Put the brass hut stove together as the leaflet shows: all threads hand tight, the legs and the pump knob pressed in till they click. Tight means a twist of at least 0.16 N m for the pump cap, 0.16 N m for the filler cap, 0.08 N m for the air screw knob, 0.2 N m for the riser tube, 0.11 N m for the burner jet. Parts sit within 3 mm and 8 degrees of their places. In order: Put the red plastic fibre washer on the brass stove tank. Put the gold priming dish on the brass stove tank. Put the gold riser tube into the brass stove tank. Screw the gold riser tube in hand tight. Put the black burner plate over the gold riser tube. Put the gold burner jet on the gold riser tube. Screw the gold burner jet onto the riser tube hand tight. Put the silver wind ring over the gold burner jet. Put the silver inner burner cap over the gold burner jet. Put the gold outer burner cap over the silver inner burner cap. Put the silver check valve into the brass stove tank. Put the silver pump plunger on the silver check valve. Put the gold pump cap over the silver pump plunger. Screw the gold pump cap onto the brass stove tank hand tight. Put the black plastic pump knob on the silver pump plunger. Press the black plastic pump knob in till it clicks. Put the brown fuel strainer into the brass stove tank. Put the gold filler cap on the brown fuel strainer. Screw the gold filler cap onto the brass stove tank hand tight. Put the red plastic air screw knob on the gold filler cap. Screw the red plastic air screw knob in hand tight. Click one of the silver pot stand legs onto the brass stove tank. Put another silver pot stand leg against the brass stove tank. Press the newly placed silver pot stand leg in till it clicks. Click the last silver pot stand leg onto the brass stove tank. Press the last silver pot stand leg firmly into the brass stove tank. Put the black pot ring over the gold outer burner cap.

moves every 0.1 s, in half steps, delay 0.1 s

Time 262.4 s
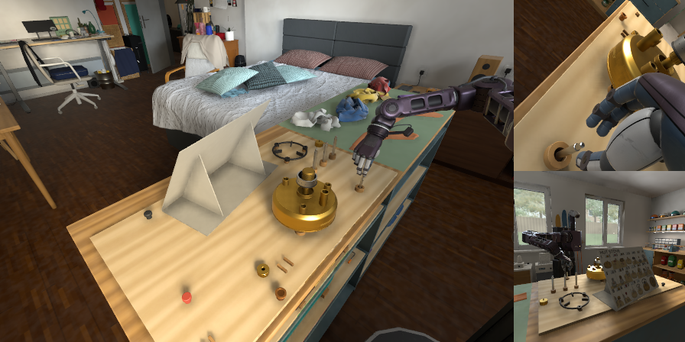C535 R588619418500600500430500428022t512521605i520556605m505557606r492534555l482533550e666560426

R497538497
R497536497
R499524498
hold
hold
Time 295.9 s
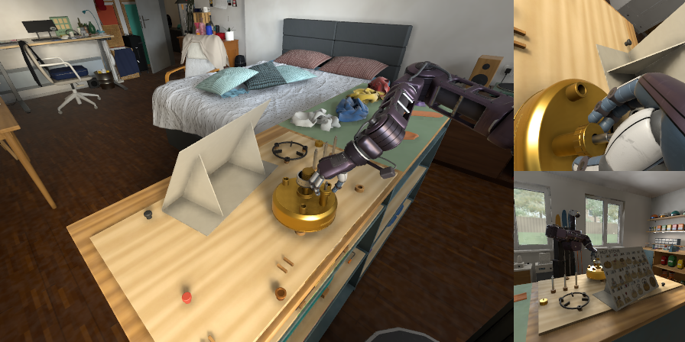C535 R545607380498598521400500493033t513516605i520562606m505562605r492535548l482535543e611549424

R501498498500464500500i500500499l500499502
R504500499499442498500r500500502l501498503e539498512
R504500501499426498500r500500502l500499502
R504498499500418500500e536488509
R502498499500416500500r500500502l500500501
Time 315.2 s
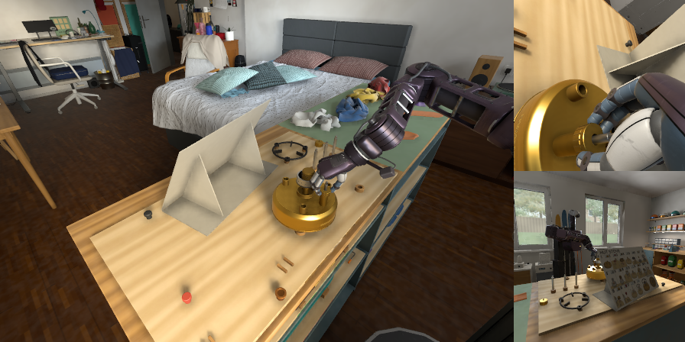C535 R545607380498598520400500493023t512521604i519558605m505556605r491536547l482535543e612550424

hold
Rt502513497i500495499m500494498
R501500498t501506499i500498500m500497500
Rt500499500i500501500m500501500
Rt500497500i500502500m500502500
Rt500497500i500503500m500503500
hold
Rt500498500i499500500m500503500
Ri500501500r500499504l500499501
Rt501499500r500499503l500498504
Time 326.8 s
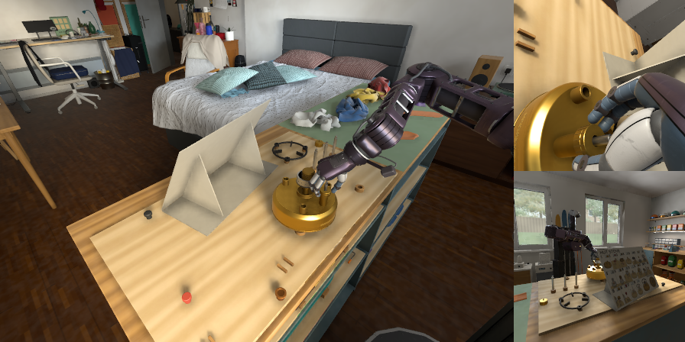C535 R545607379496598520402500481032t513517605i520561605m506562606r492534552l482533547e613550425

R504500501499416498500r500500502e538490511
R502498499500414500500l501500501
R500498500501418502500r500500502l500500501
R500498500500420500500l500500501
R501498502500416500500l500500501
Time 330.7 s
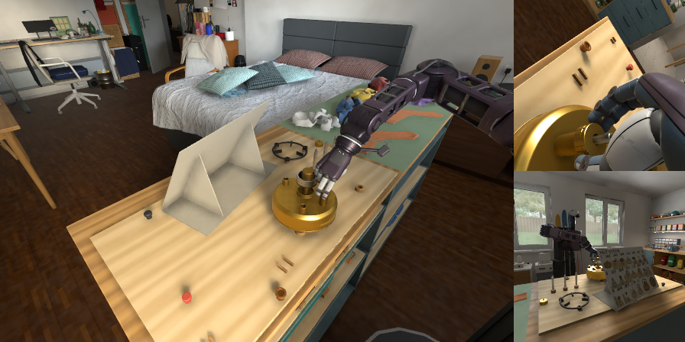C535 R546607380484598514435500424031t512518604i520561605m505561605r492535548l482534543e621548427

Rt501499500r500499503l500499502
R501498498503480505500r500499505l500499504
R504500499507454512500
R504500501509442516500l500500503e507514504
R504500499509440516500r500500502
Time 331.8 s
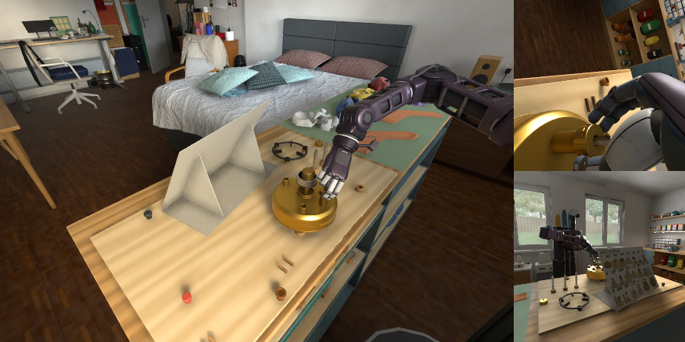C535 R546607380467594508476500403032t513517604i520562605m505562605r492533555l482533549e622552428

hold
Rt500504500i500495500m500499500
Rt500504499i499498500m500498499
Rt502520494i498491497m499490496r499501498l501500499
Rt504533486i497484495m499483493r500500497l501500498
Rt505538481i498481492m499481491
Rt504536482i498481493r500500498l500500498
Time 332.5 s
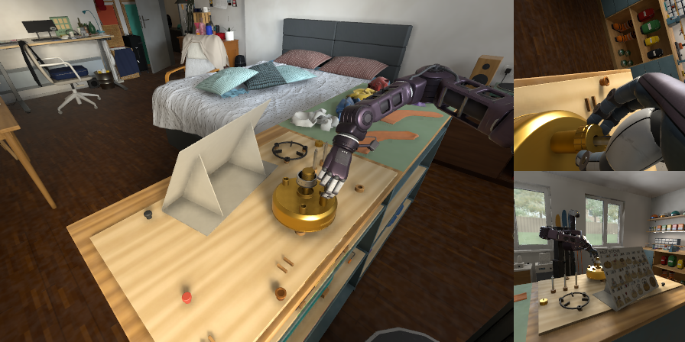C535 R546607380467594508475500403022t513522604i520557605m505557605r492534554l482533549e622552428

R499500496500514500500t504536482i497479492m500481491r500500498l500500498
R498500494500532500500r500500498
R498502494500550500500r500500498l500501498
R498502494500564500500
R497502495500572500500t507535483i498481493m500483492r500500498l500501498e493510498
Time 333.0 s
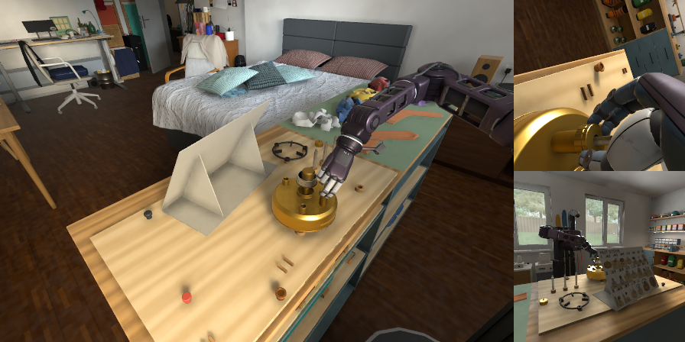C535 R546607380470594516456501410021t510523604i519556605m504556605r492533551l482533546e623550428

R495502495499580498500t508534484i498482494m500483493r500501498
R493500498500582500500t509533485i498484495m500484494l500501498
R494500500501574502500t511532486i498486495m501484494
R494500502501556502500t511531487m501486495r499501499
R498498501500530500500t512529489i498487496m500487496
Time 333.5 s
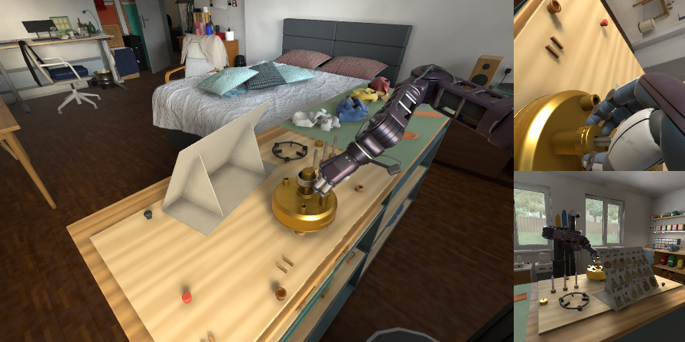C535 R546607379485594531409500458020t506522604i520555605m504556604r492534548l482535543e616552426

Rt514528489i497488496m499489496
Rt515526490i497489497r500501499
Rt515525491
Rt508514496i498494498m500494498
Rt496501500i500499500m500499500r500499500
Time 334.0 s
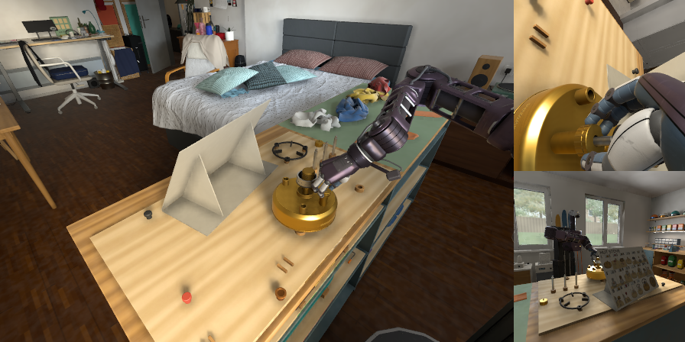C535 R546607379489594532405499469021t510523604i521555605m505557605r492536547l482535543e613552425

Rt494498500i500502500m500501500
R498502501t495496500i500503500m500503500
Rt498490499i500509500m500508500r500500501l500500501
Rt502491500i499510500m500508500r500499503l500499503
Rt505495500i499506500m500503500r500499506l500498505
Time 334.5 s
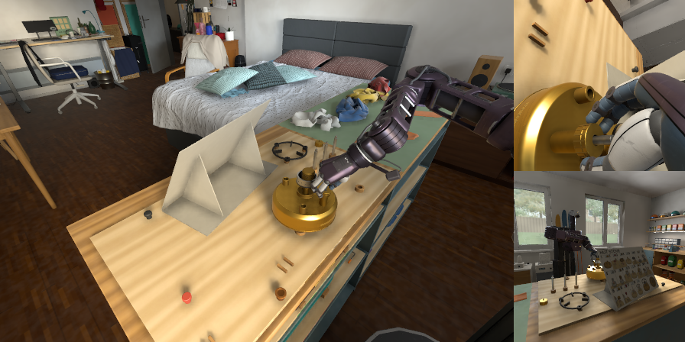C535 R546607380490594532405500470030t506517604i522560605m506561605r492535547l482535543e613552425

Rt505500500i498501500l500499503
R501488498t503502500
R501468498r500500502l500500501
R501444498t501501500i500499500r500500502
R501420498
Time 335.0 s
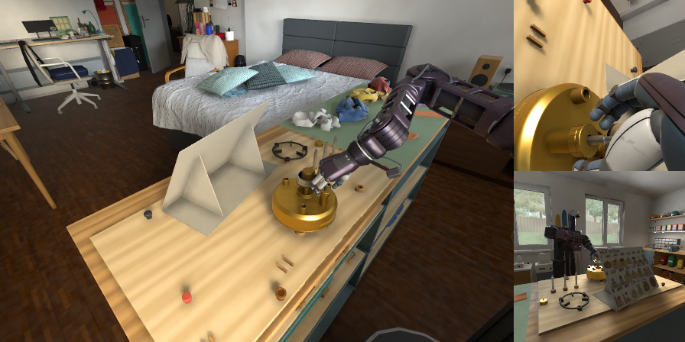C535 R546604380490594532405500470039t512514604i520565605m506565605r492534553l481534547e614551425

R499414498l501499503
R501430496r500500501
R501454498l501500501
R499480498
hold
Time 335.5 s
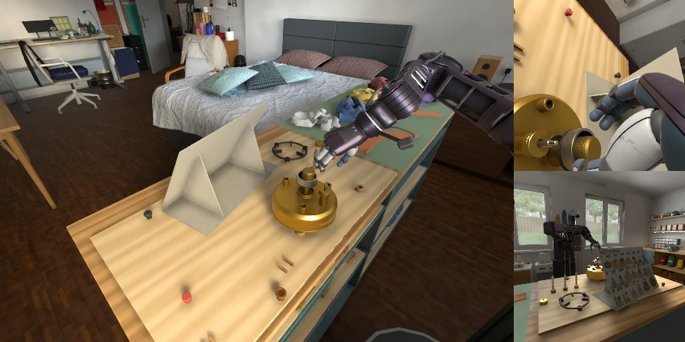C535 R546586379490594532405500470038t512514604i520565605m506565605r492534555l482533550e616543424

hold
Rl500500501
B501501500
B505505502
B511510504
B517516506
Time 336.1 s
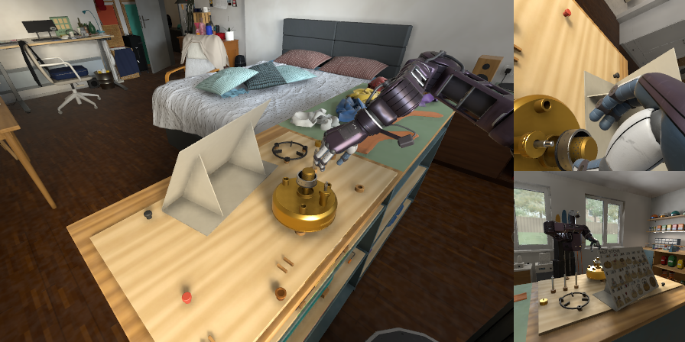C535 R545586379489594532405500470038t512514604i520565605m506565605r492534556l482533550e614543423

B522521509
R495500497 B527527511
B532532513
B537536514
B541540516
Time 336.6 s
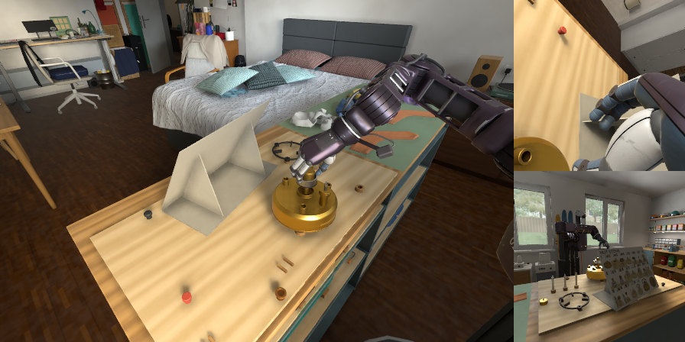C535 R527586366488594532406500466038t512514604i520565605m506565605r492534556l482533550e595543413

B544543517
B546546518
B549549520
B550549520
B552551520
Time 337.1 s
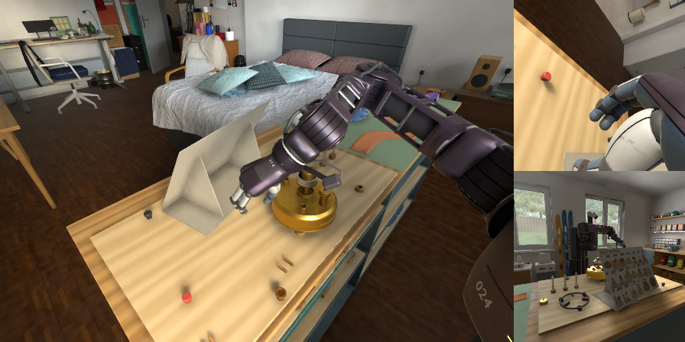C535 R495586341486594531408500460038t512514604i520565605m506565605r492534556l482533550e560543392

B552551520
B550550520
B550549520
B547546519
B545544518
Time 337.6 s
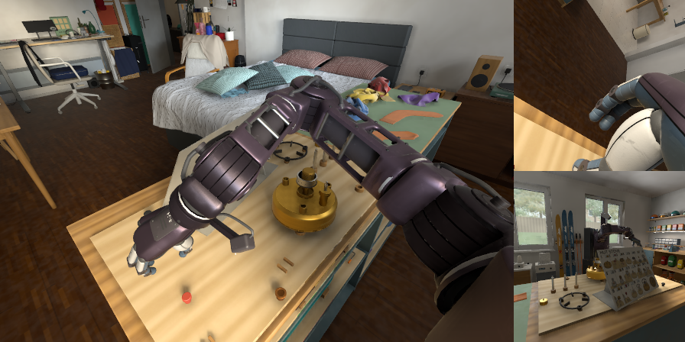C535 R463586312484594530411500454038t512514604i520565605m506565605r492534556l482533550e522543365

B542542516
B538538515
B534533513
B528527511
B524523509
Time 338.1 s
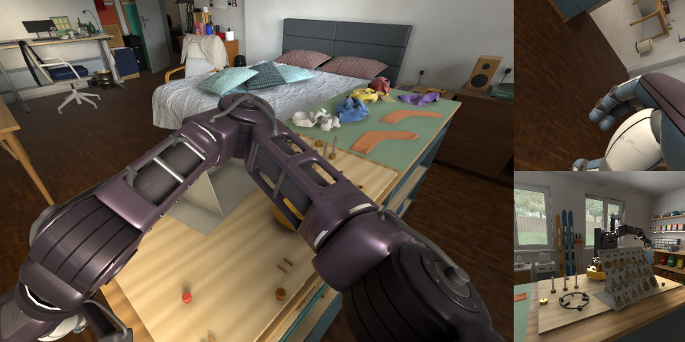C535 R434586282483594529414500448038t512514604i520565605m506565605r492534556l482533550e493543342

B518518507
B512512505
B506506503
hold
hold
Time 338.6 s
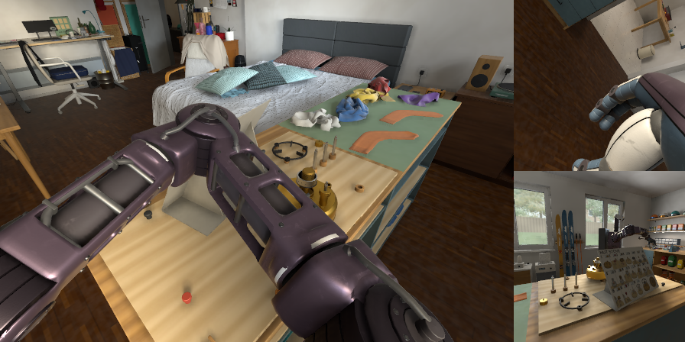C535 R425586271482594529416500446038t512514604i520565605m506565605r492534556l482533550e482543333

hold
hold
hold
E492500
E472499
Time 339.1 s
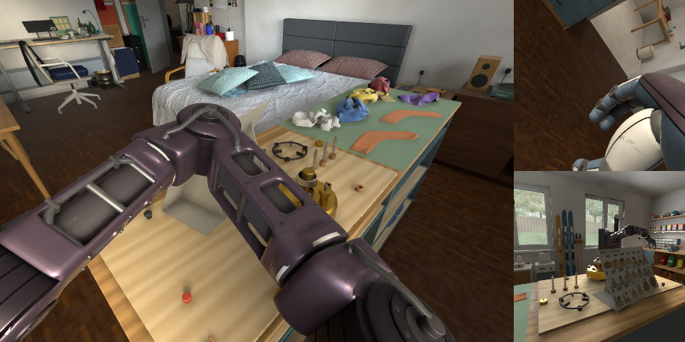C535 R425586271482594529416500446038t512514604i520565605m506565605r492534556l482533550e482543332

E442499
E410498
E381498
E359498
E347497
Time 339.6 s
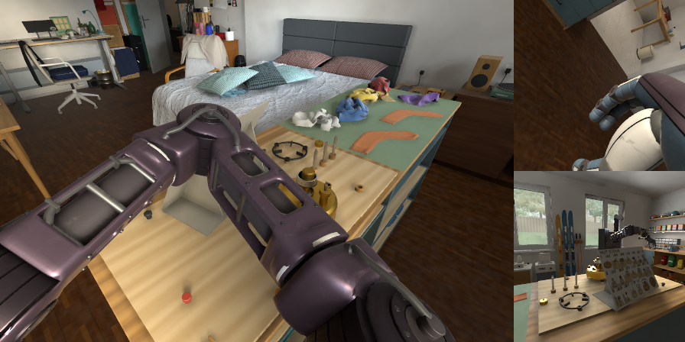C535 R425586271482594529416500446038t512514604i520565605m506565605r492534556l482533550e482543332

E345497
E352497
E369498
E396498
E428499
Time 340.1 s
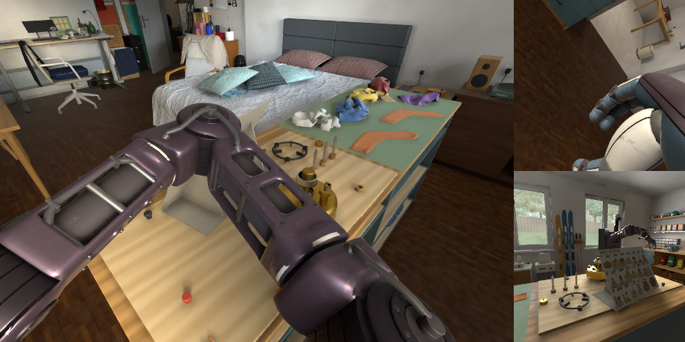C535 R425586271482594529416500446038t512514604i520565605m506565605r492534556l482533550e482543332

hold
hold
hold
hold
hold
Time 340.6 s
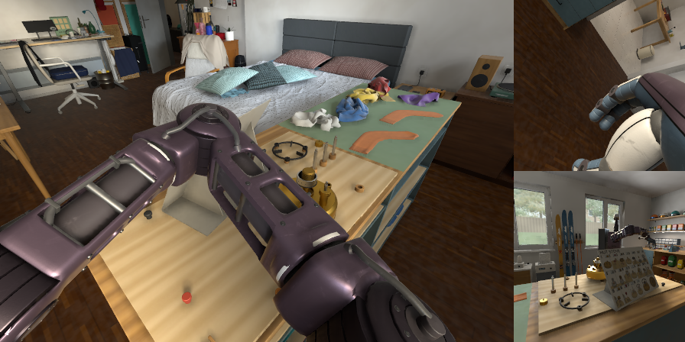C535 R425586271482594529416500446038t512514604i520565605m506565605r492534556l482533550e482543332

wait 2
R492492519498506500500
R481484545498514500500
R467486577496526497500
R458492602494536497500
R454500619493542496500
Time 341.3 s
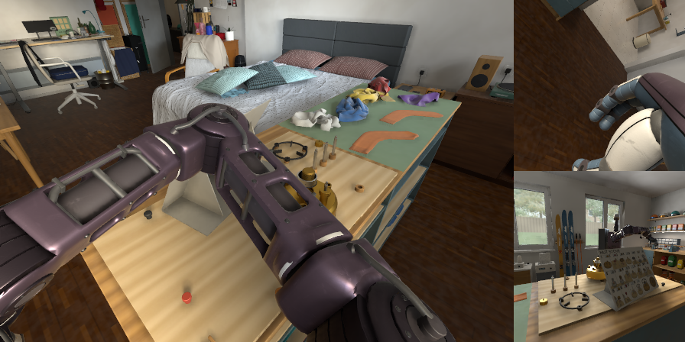C535 R421584281485595529411500455038t512514604i520565605m506565605r492534556l482533550e485544335

R457502626492546498500e533514521
R461506627494548499500e526510515
R465510628494550501500e515510509
R468516630492552500500
R472518631491554502500
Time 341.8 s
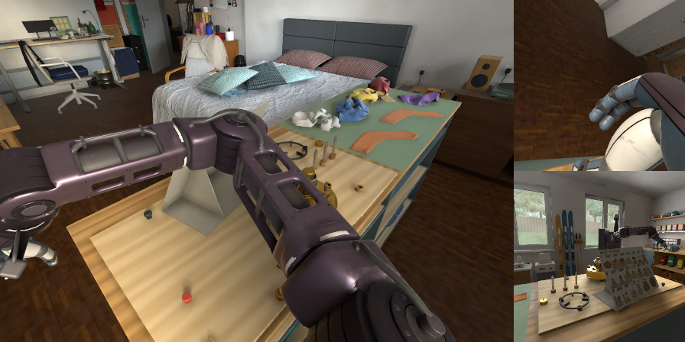C535 R411585314499597524400500496038t512514604i520565605m506565605r492534556l482533550e492548339

R478520632491558502500
R485524629491560504500
R491530629491562506500
R499536628493564507500e485504493
R508542626493566507500e482508490
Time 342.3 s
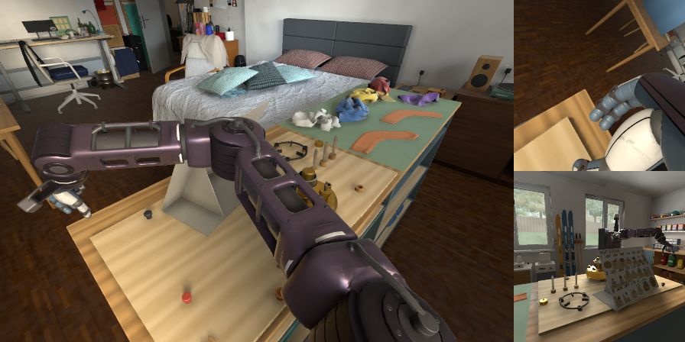C535 R406592349507599512412501547038t512514604i520565605m506565605r492534556l482533550e491552340

R517550622494568509500e478518489
R527564611494568511500e478524489
R535576601496564511500e478532489
R538588577498554510500
R535596552500540508500
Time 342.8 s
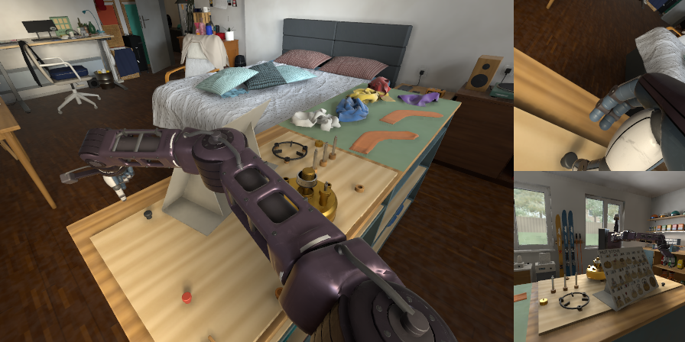C535 R412607380504600501454501589038t512514604i520565605m506565605r492534556l482533550e486556337

R521582527501522504500
R509562508502510502500
R502532498
hold
R503500496
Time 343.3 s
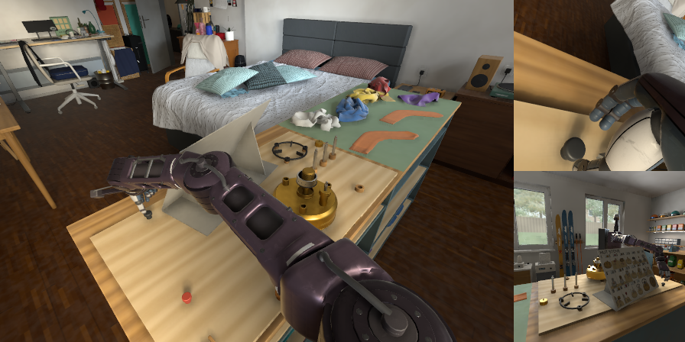C535 R416626388500600500473500596038t512514604i520565605m506565605r492534556l482533550e482565335

hold
R503502496
R504514499t501508500i500496500m500496499r500500499l500500499
R504528501t500501500i500499500m500499500r500501500
R502536498t501511499i499495500m500494499r500500499l500500499
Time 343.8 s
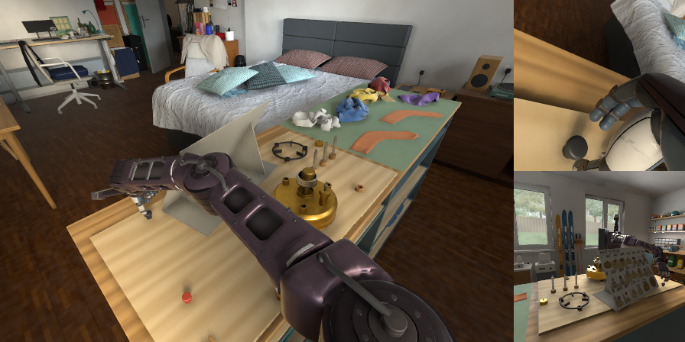C535 R416628388500600500473500596036t512515604i520564605m506564605r492534555l482533550e482566335

R502534498t500498500i500501500m500500501r500500501l500500501
R503520496i500501500m500501500l500500501
R503506496500500500500
hold
hold
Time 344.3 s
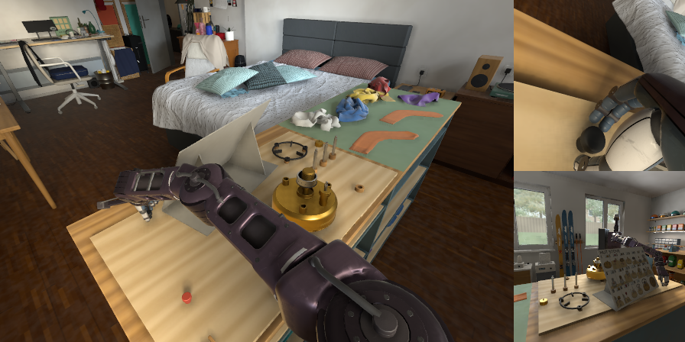C535 R417635388500600500473500596033t513517604i520563605m506562605r492534556l482533550e480570333

hold
hold
hold
R503496496
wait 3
Rt500504500i500495500m500496500
hold
Rt500504500i500495500m500496500
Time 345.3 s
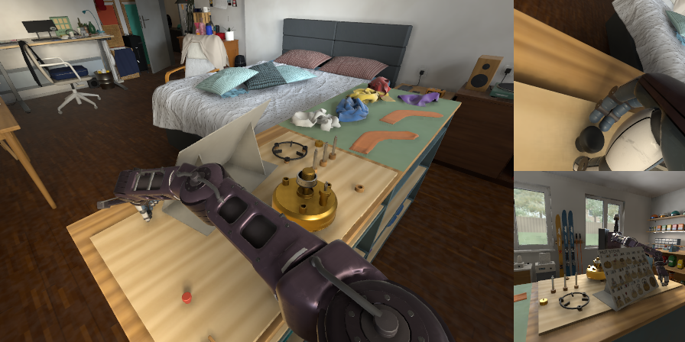C535 R417634388500600500473500596032t513517604i520562605m506562605r492534556l482533550e480570333

Rt500503500i500495500m500496500
Rt500503500i500495500m500496500
Rt500503500i500495500m500496500
Rt500503500i500495500m500496500
Rt500499500i500500499m500496500
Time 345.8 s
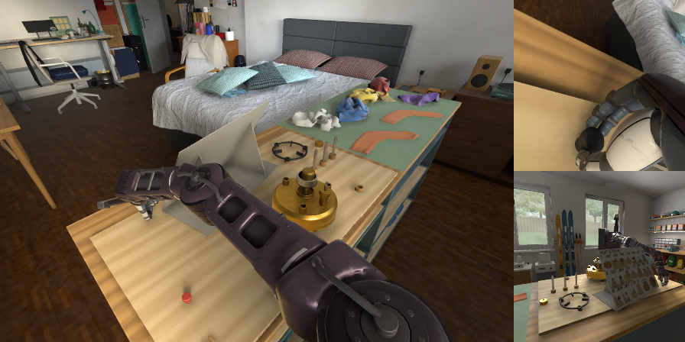C535 R417634388500600500473500596020t513522604i520554606m506555605r492534556l482533550e480570333

Ri500501499m500495500
Rt500505499i500497499m500499499r500500499l500500499
Rt501511498i499494500m500499499r500500498l500500498
Rt500509499i499495500r500500497l501500498
R502486498t501508498m499498499l501500498
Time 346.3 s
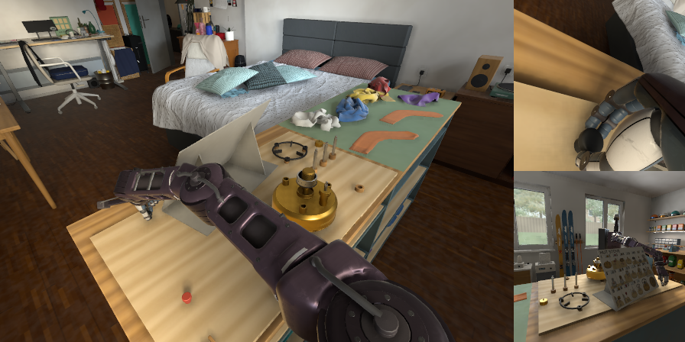C535 R417634388500600500473500596019t513522604i520553605m506553605r492534555l482533550e480570333

R502464498t501508498i499495498m499497499r500500498l501500498
R506436491500496500500r500500498l500500498
R511408478500486500500t501508498i499494498r500500498l500500498
R518394459500472500500t501509498m500497499r500500498l500500498
R528398440500458500500t501510497i499493498m500496498r500500498e590458540
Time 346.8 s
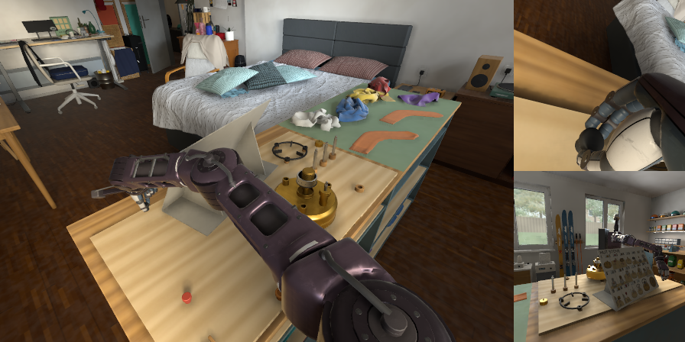C535 R417622386500600500468500595018t512523604i520553605m505553605r492534552l482533546e487563338

R536406421500444500500t501511497r500500498l500501498
R540416408498434500500r500500498
R542426398498428498500r500501498l500501498
R544436392498424498500
R546446391498420500500
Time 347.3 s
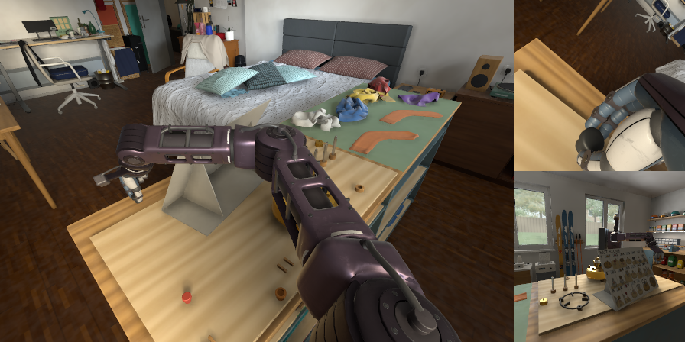C535 R426598366500600501426499567017t512523604i520553605m505553605r492534549l482534544e512558346

R546452389498418500500e554518505
R547458385498416498500r499501499l500501500e539518499
R547464383498416498500e527514499
R547472383498416498500e517510497
R547482387498418498500
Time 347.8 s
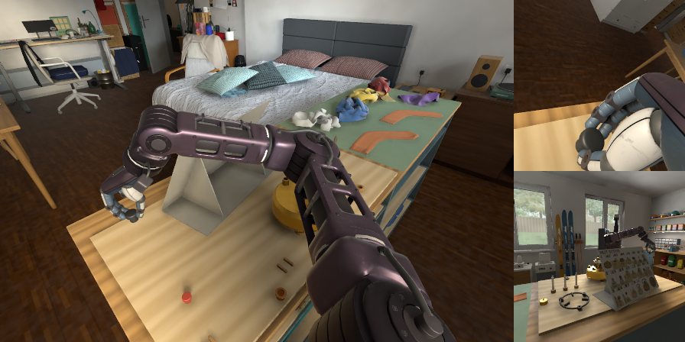C535 R438586337500600501400500500017t512523604i520553605m505553605r491535547l482535543e525562348

R537494405496432499500
R526510432496450499500
R514514462498472498500
R505508483498488498500
hold
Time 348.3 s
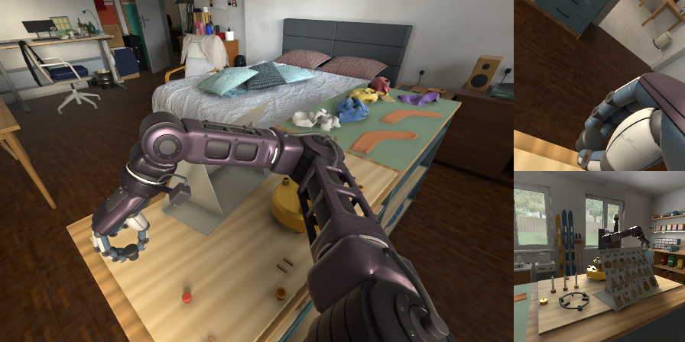C535 R447586316500600501414500450017t512523604i520553605m505553605r491535547l482535543e526563347

R501500496
hold
B499499500
Rt502511497i499492497m500497499r500501500 B494497502
B488493504
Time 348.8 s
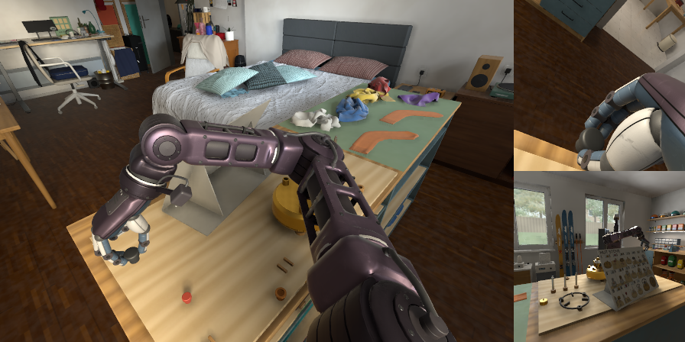C535 R447586316500600500414500448017t512523604i520553605m505553605r491535547l482535543e526563348

B481489506
B474485507
B468482509
B463479511
B457476512
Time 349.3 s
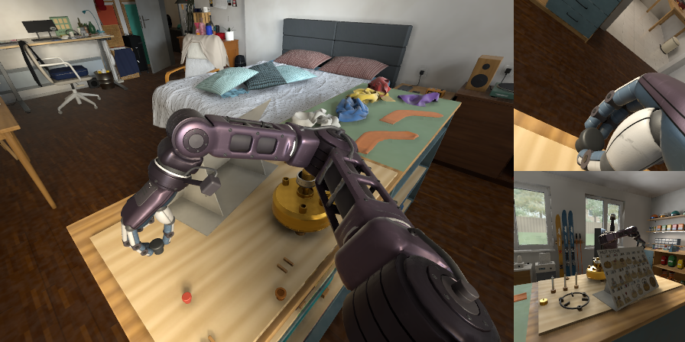C535 R458586321500600500416500446017t512523604i520552605m505553605r491536547l482535543e534563354

B453473514
B449471515
B446469516
B442466517
B439464518
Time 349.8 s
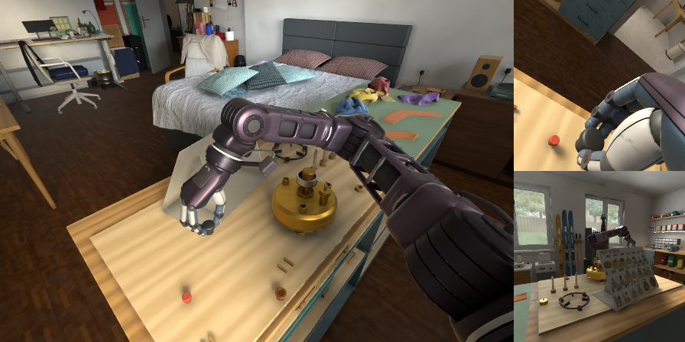C535 R479586332500600500419500442017t512523604i520552605m505553605r491536547l482535543e553563368

B438464518
B437464518
B437464518
B437463519
B438464518
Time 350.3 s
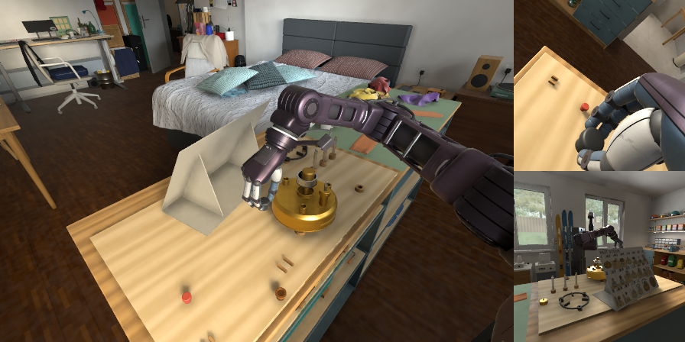C535 R506586348500600500423500436017t512523604i520552605m505553605r491536547l482535543e576563389

B441466517
B442467517
B446469516
B449471515
B454473513
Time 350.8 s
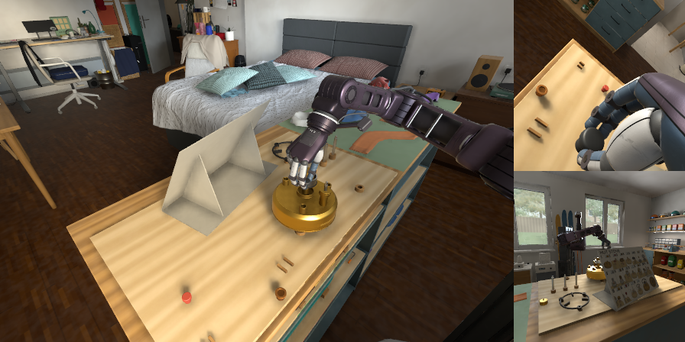C535 R529586364500600500427500432017t512523604i520552605m505553605r491536547l482535543e597563410

B459476512
B464479511
B470483509
B475486507
B482490505
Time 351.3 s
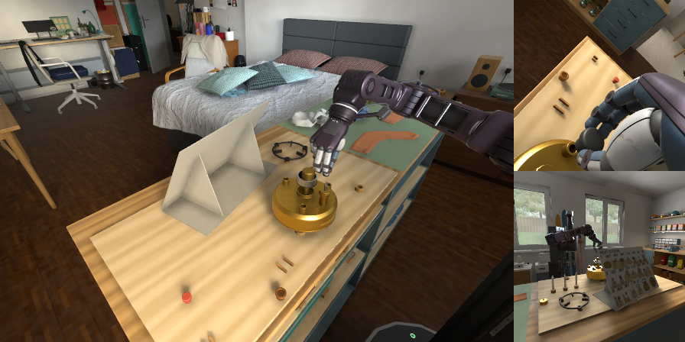C535 R543586376500600500430500429017t512523604i520552605m505553605r491536547l482535543e610563425

B488494503
hold
hold
hold
hold
